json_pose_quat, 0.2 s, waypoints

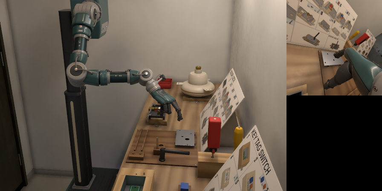R 518 -403 76, 17 -11 -98, 81 -56 20, 96, tips 15 -9 124, 23 102 125, 7 102 126, -10 41 66, -21 39 60. Base. Camera 611 -1783 693, -15 93 -35, 99 15 -2
{"arm": {"position": [0.518, -0.403, 0.076], "rotation": [0.087, 0.881, 0.462, 0.050], "gripper": 0.096, "thumb": [0.015, -0.009, 0.124], "index": [0.023, 0.102, 0.125], "middle": [0.007, 0.102, 0.126], "ring": [-0.010, 0.041, 0.066], "little": [-0.021, 0.039, 0.060]}, "base": [0.000, 0.000, 0.000]}

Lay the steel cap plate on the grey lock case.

{"arm": {"position": [0.535, -0.422, 0.073], "rotation": [0.068, 0.841, 0.535, 0.040], "index": [0.023, 0.103, 0.126], "ring": [-0.010, 0.041, 0.065]}}
